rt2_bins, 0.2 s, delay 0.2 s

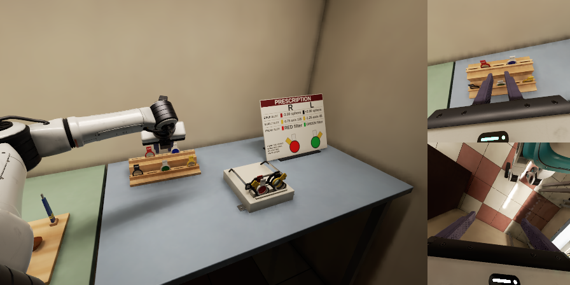R 346 -273 318, 0 0 -100, 0 100 0, 128. L 475 683 129, 31 64 -71, 90 -43 0, 32. Base. Head 46 26. Camera 134 66 478, 63 65 -43, 72 -70 0

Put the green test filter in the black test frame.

0 128 128 128 128 128 128 0 128 128 109 128 128 128 191 128 128 128 128 128
